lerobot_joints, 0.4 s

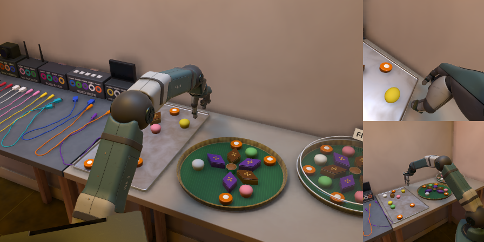R joints 36 39 70 31 10, 650 -410 77, 12 5 -99, 71 -70 5, 30, tips 15 16 124, 15 78 125, 7 44 74. Torso joints 477. Base. Camera -579 -85 849, 82 -17 -54, -22 -97 -3
{"j1.pos": 36.5, "j2.pos": 38.7, "j3.pos": 69.6, "j4.pos": 31.2, "j5.pos": 10.3, "grip.pos": 32, "thumb_x.pos": 15.1, "thumb_y.pos": 15.7, "thumb_z.pos": 124.4, "index_x.pos": 14.9, "index_y.pos": 78.5, "index_z.pos": 125.1, "middle_x.pos": 6.5, "middle_y.pos": 43.5, "middle_z.pos": 74.0, "t1.pos": 476.8, "forward.pos": 0.0, "left.pos": 0.0, "turn_left.pos": 0.0}

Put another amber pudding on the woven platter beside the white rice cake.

{"j1.pos": 30.3, "j2.pos": 49.6, "j3.pos": 50.4, "j4.pos": 41.6, "j5.pos": 0.0, "grip.pos": 31, "thumb_x.pos": 15.2, "thumb_y.pos": 16.3, "thumb_z.pos": 124.4, "index_x.pos": 15.0, "index_y.pos": 78.2, "index_z.pos": 125.2, "middle_x.pos": 6.5, "middle_y.pos": 43.5, "middle_z.pos": 74.2, "t1.pos": 476.8, "forward.pos": 0.0, "left.pos": 0.0, "turn_left.pos": 0.0}
